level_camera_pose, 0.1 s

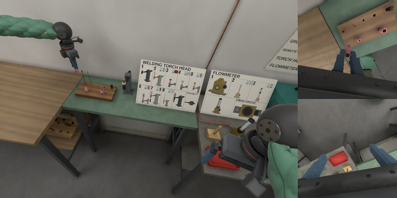R 254 392 121, 0 100 0, -92 0 38, 110. L -408 540 736, 0 100 0, 72 0 -69, 15. Base. Camera 1604, 7 73 68, 100 -10 0
R564598280500600500408500538110 L398635434500600500572500431015 B500500500

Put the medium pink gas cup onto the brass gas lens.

L406627432500600500585500447010
